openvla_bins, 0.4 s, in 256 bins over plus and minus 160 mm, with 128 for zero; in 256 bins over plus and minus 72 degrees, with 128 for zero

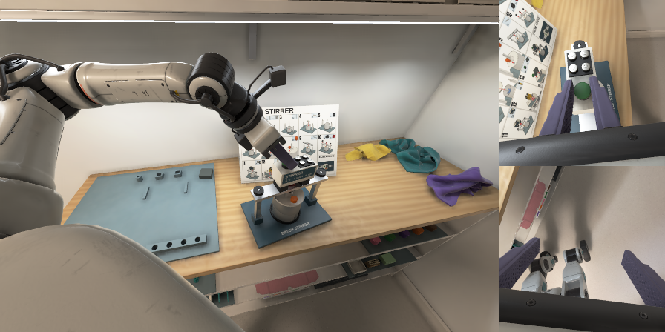R 393 172 152, 0 77 64, 53 55 -65, 128. L 99 -15 427, 60 44 67, 35 61 -71, 25. Base. Head 33 40. Camera 1359, 0 -77 -64

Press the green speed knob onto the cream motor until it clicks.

128 128 128 128 128 128 255 128 134 133 128 128 128 0 128 128 128 128 128
